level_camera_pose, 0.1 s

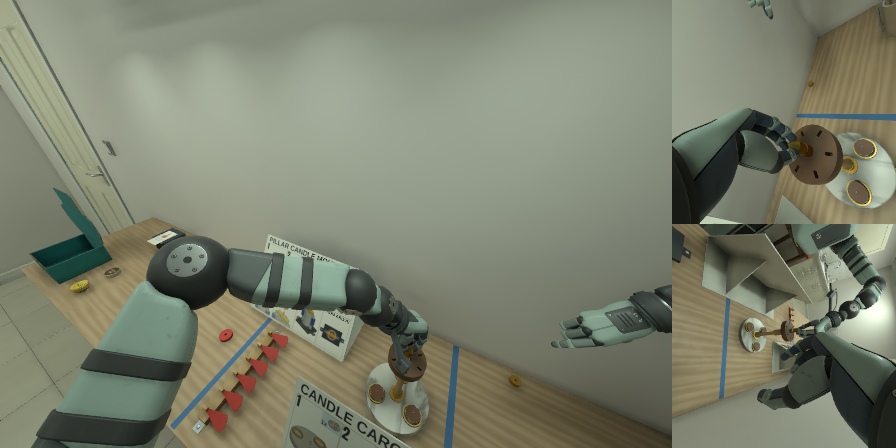R 464 427 261, -8 93 36, -98 -1 -20, 33, tips 13 7 104, 13 71 105, 5 36 62, -9 34 55. L 164 500 294, 1 100 0, -90 1 -43, 4, tips 13 -32 103, 21 -51 105, 6 -47 105, -8 -36 47. Base. Camera 748, 0 51 86, 100 0 0
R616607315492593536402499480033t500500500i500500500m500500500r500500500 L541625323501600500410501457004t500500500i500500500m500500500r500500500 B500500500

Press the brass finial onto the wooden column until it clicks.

R616607315492593536402499480034t500499500r501500499 L541627323501600499410500457000t502480491i497513495m499510495
